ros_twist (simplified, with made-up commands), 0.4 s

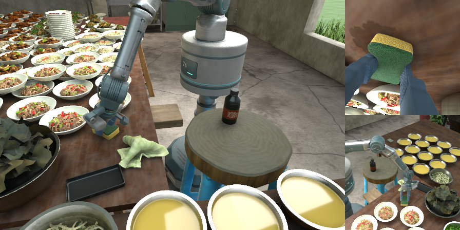R 686 155 776, 22 -42 -88, 87 49 -1, 47. Camera 801 882 1325, -44 -70 -57, -85 52 1

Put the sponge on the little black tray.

twist: {linear: {x: -0.093, y: 0.008, z: 0.001}, angular: {x: 0.00, y: 0.00, z: 0.00}}
gripper: {position: 0.046}
